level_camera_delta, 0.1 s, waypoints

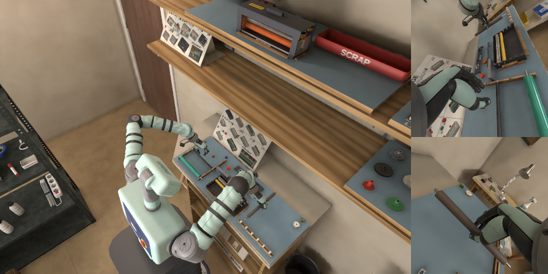R 272 1326 684, 12 99 -2, 65 -9 -76, 12, tips 13 27 104, 18 52 105, 3 52 105. L -59 1266 1006, 0 100 0, -96 0 28, 21, tips 12 -22 104, 18 -56 105, 3 -56 106. Base. Camera 1418, -2 74 67, 100 3 0

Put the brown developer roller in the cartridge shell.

R498498500499494501488t502517494i499490497m501494497 L500500500500500500501t500500500m500499499 B500499500
